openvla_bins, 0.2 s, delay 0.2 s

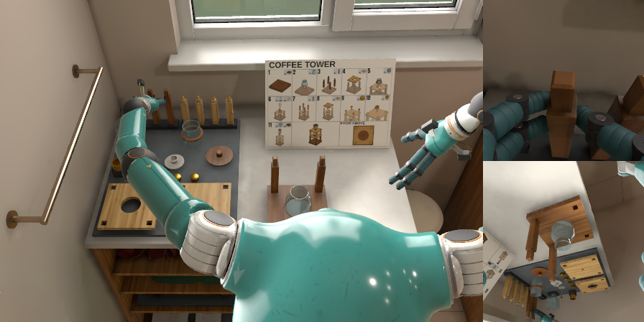R 385 -4 1124, -48 44 76, -35 70 -62, 126, tips 0 -75 146, 12 74 147, -12 74 147. L -307 -207 1613, 4 -25 97, 100 -2 -4, 16, tips 0 15 145, 12 -17 146, -12 -17 146. Base. Camera 1971, -4 -68 -74

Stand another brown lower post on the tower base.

128 128 128 128 128 128 255 128 128 128 128 128 128 128 128 128 127 117 116 128 129 129 1 128 128 129 128 128 128 128 128 128 128 128 128
